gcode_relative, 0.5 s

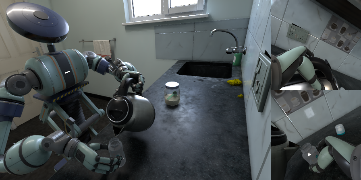R 584 -204 49, 46 75 -47, 85 -53 0, 45, tips 16 15 125, 21 75 126, 4 75 126, -12 72 122. L 597 -62 232, 37 -82 -43, -93 -34 -16, 55, tips 17 27 117, 21 -44 82, 5 -41 71, -10 -36 62. Camera 884 -471 481, -50 75 -43, 85 51 -11

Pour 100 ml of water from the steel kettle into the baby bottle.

T1 G91 G1 X0.0 Y0.0 Z0.0 A0.0 B0.0 C0.0 S41.6
T2 G91 G1 X0.4 Y-3.5 Z1.3 A1.6 B0.4 C0.0 S53.5
